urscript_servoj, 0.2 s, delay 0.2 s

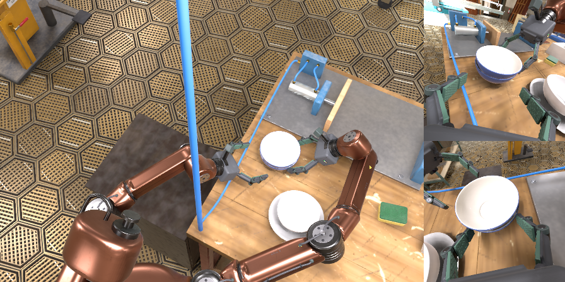R joints 112 113 -120 55 -26 91 -100, 509 -679 957, 36 54 -76, 83 -56 0, 110. L joints 109 -6 -59 49 -94 39 -7, 525 -531 974, 14 -86 -49, -99 -16 0, 132. Torso joints 205. Camera -137 -175 2485, 46 -13 -88, -28 -96 0
servoj([1.9483, 1.9797, -2.0886, 0.9563, -0.4500, 1.5796, -1.7387]) # right
rq_move(51) # right
servoj([1.9084, -0.1113, -1.0256, 0.8557, -1.6341, 0.6817, -0.1208]) # left
rq_move(11) # left
set_torso([0.205])

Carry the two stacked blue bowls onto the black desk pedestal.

servoj([1.9509, 1.9880, -2.0806, 0.9765, -0.4553, 1.5743, -1.7299]) # right
rq_move(52) # right
servoj([1.9081, -0.1185, -1.0266, 0.8462, -1.6358, 0.6751, -0.1235]) # left
